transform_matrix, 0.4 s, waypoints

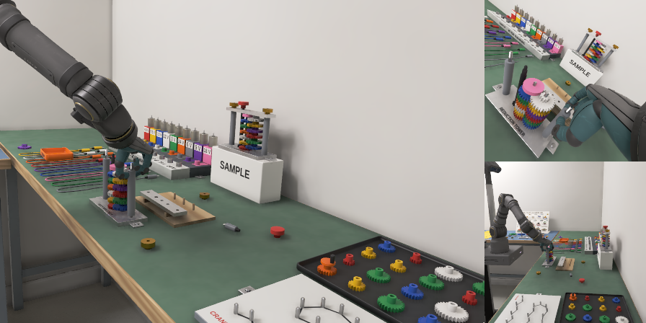R 475 -182 95, -1 27 -96, 98 18 4, 5, tips 16 25 90, 16 49 92, 6 37 53. Base. Camera 124 -975 333, 61 76 -22, 78 -62 7
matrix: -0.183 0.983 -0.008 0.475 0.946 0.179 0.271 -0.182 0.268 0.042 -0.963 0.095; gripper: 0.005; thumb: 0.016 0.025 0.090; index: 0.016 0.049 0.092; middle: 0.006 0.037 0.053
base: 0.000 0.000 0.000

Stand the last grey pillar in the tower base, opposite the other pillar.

matrix: -0.175 0.985 -0.007 0.475 0.948 0.170 0.271 -0.182 0.268 0.041 -0.963 0.091; gripper: 0.000; thumb: 0.016 0.027 0.090; index: 0.016 0.047 0.091
